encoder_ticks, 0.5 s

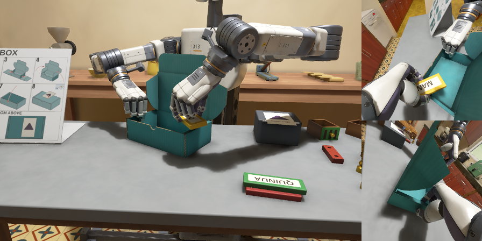R joints 77 35 -77 91 95 -55 -22, 574 -29 45, 3 10 -99, 29 95 11, 0, tips 16 35 124, 17 54 126, 7 45 63, -10 43 56, -22 41 51. L joints 96 42 -94 75 117 -66 -3, 614 168 107, -35 -17 -92, -75 64 17, 27, tips 15 -17 125, 15 -72 125, 6 -45 62, -10 -43 56, -22 -42 51. Torso joints 579. Base. Camera 1151 444 287, -83 -46 -31, -49 87 1
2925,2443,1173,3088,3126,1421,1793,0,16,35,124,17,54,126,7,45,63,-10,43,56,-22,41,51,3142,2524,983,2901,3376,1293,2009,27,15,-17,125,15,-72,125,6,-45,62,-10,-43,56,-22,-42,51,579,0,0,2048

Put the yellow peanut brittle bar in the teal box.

2921,2441,1170,3084,3125,1422,1790,0,22,56,116,20,31,116,7,45,63,-10,43,56,-21,41,51,3139,2495,925,3046,3298,1407,2197,12,16,-32,122,17,-57,122,6,-44,63,-10,-43,56,-22,-42,51,579,0,0,2048
